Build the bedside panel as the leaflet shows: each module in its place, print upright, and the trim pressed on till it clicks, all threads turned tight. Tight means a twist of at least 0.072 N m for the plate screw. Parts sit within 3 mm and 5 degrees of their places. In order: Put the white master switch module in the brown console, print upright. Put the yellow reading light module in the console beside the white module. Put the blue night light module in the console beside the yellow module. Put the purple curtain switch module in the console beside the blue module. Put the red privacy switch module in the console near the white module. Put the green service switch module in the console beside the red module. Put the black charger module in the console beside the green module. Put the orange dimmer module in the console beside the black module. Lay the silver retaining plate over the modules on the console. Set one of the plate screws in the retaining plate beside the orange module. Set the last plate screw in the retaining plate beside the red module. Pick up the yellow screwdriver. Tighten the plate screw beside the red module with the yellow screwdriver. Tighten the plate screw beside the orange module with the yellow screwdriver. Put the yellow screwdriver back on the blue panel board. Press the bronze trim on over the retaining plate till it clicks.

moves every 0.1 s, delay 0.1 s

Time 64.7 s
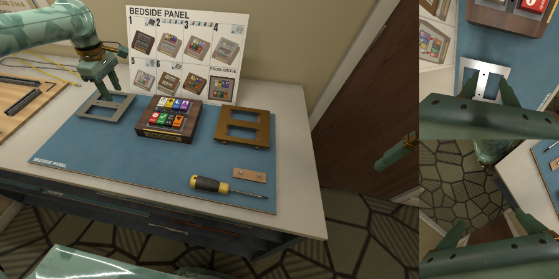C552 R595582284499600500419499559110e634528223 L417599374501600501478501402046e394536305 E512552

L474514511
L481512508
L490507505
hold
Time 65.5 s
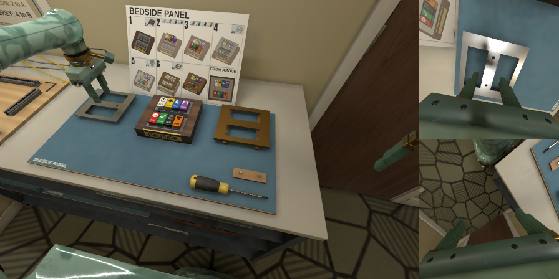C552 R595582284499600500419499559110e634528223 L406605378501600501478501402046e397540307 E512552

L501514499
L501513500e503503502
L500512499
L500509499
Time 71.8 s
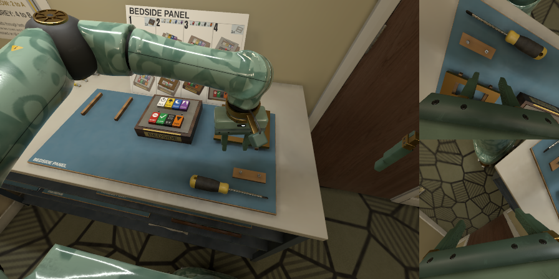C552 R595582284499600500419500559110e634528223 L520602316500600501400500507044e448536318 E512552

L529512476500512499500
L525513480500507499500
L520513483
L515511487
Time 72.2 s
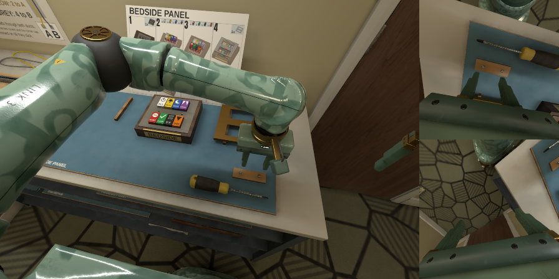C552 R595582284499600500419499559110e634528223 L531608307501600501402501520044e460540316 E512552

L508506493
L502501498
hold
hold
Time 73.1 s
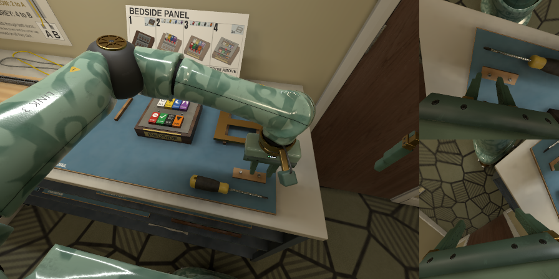C552 R595582284499600500419499559110e634528223 L533612305501600501402501520024e462543315 E512552

L500508499
L500507500
L499507500
hold
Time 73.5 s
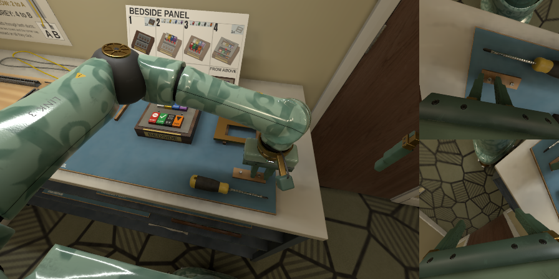C552 R595582284499600500419499559110e634528223 L533615305501600501402501520024e463545315 E512552

L499503499500500500497
hold
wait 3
L500499499
L500495499
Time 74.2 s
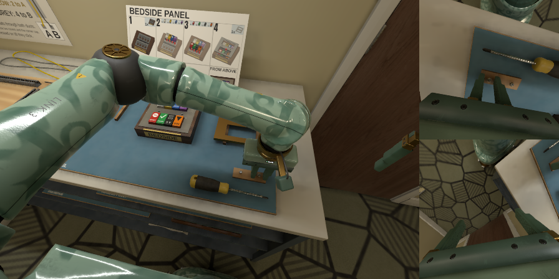C552 R595582284499600500419499559110e634528223 L533615305501600501402501520021e463545315 E512552

hold
hold
hold
L500499500500500500485
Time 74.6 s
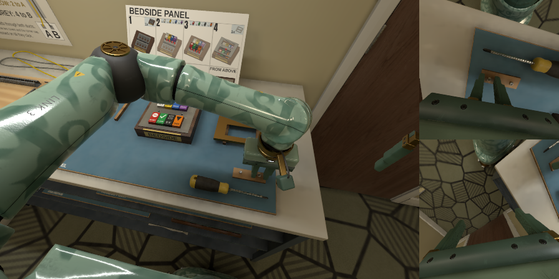C552 R595582284499600500419499559110e634528223 L533614305501600501402501520021e462544315 E512552

hold
hold
hold
hold
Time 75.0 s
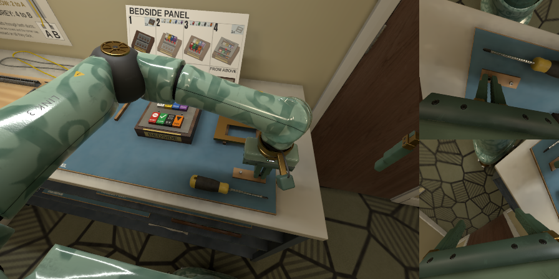C552 R595582284499600500419499559110e634528223 L533614305501600501402501520008e462544315 E512552

L500500500500500500497
hold
hold
L500490499
L500480499
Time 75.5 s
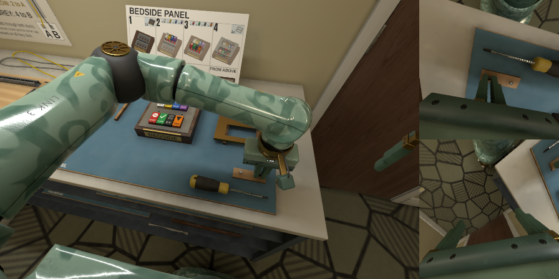C552 R595582284499600500419499559110e634528223 L533612305501600501402501520008e462543315 E512552

L500470500
L497464502
L488468511
L477477520e474491506
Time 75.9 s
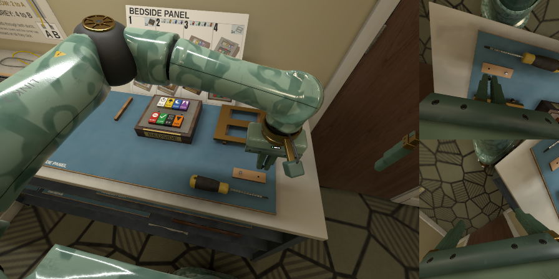C552 R595582284499600500419499559110e634528223 L531599307501600501402501520008e459533316 E512552

L468489528e467499507
L464497532
L463500533
L463501533
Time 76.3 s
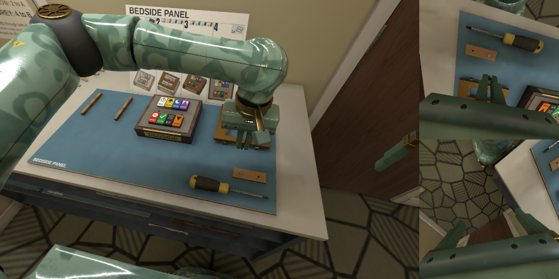C552 R595582284499600500419499559110e634528223 L517596320502600501402501520008e444533318 E512552

L463501534
L463501534
L462501534
L463501533
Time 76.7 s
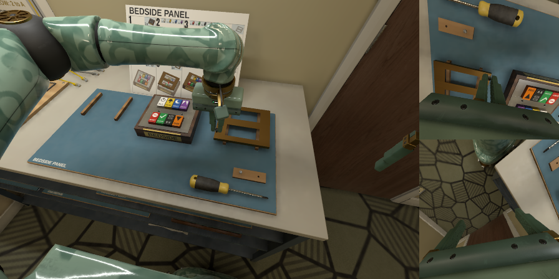C552 R595582284499600500419499559110e634528223 L503596333501600501402501520008e433535318 E512552

L463501533
L463501533
L464500533
L467501530
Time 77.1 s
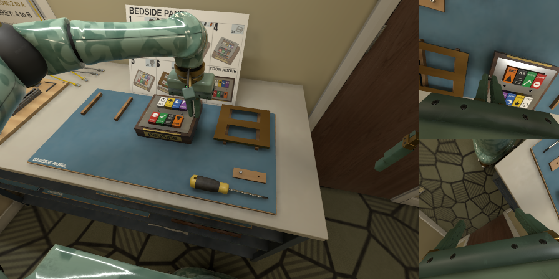C552 R595582284499600500419499559110e634528223 L485597350502600501402501520008e420538316 E512552

L476505522500500501500
L485508513
L493506506
hold
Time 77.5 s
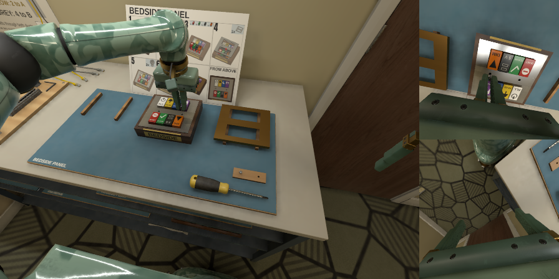C552 R595582284499600500419499559110e634528223 L478599357501600500402501520008e417540316 E512552

hold
hold
hold
L500505499
L500511499
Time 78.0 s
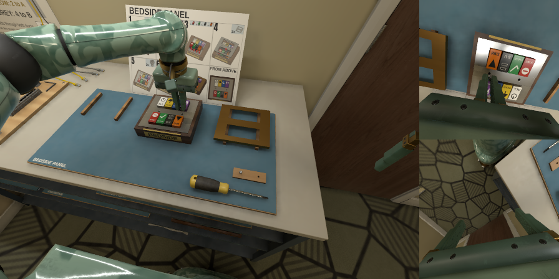C552 R595582284499600500419499559110e634528223 L478600357501600501402501520008e417540316 E512552

L500512500
L500509500
L500505499
L501502499
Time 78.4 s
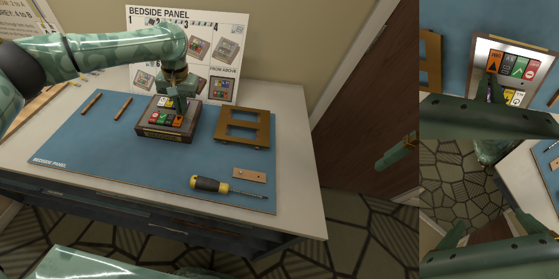C552 R595582284499600500419499559110e634528223 L478604357500600501402500520008e418543316 E512552

L501500500
L501500501
L500500501
L499500501
L499500500
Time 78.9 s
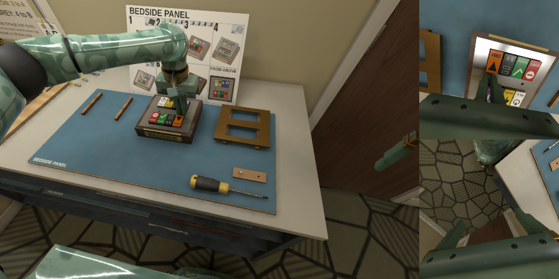C552 R595582284499600500419499559110e634528223 L478605357501600500402501520008e418543316 E512552

L499500499
hold
L500501499
hold
L500502500
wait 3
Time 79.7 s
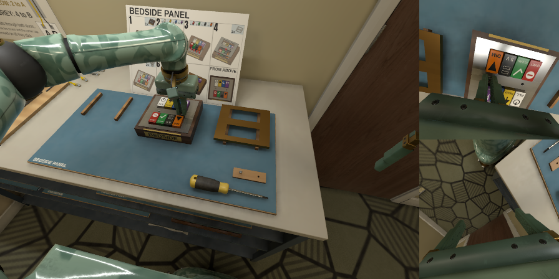C552 R595582284499600500419499559110e634528223 L478605357501600501402501520008e417543316 E512552

L500501500
L500499500500500500509
hold
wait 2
L500497499
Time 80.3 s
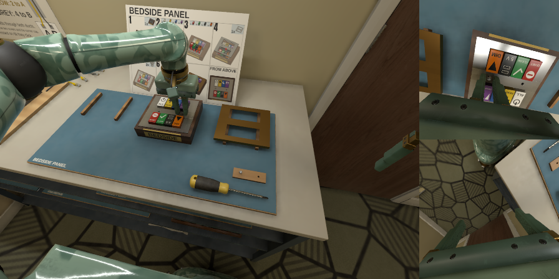C552 R595582284499600500419499559110e634528223 L478604357501600501402501520017e418543316 E512552

L501488499
L503480496500500500506
L514483483
L526492470500500500506
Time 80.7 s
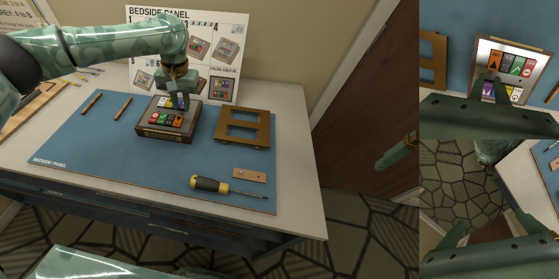C552 R595582284499600500419499559110e634528223 L479599355501600501402501520023e417540316 E512552

L533499463
L535503462500500500505
L534504461e519502504
L534504461500500499506
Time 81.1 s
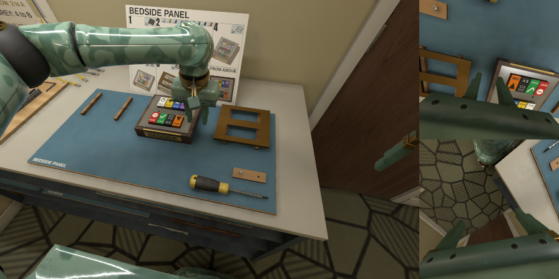C552 R595582284499600500419499559110e634528223 L493599340500600501402500520034e423538317 E512552

L534504461
L534505462499501500503
L532507464
L530509467
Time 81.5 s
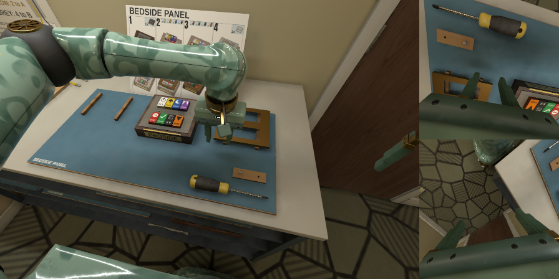C552 R595582284499600500419499559110e634528223 L509602321500600501402500521043e437538319 E512552

L526512470500500499500
L522514474
L518513479
L514511484
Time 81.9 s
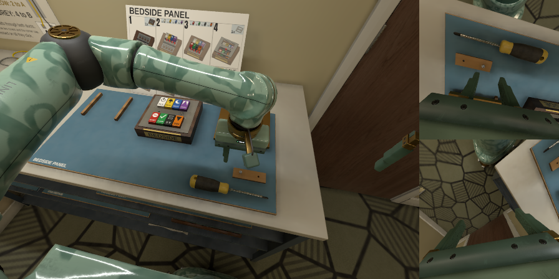C552 R595582284499600500419500559110e634528223 L518607311501600501402501520043e446540319 E512552

L508506491
L502502497
hold
hold
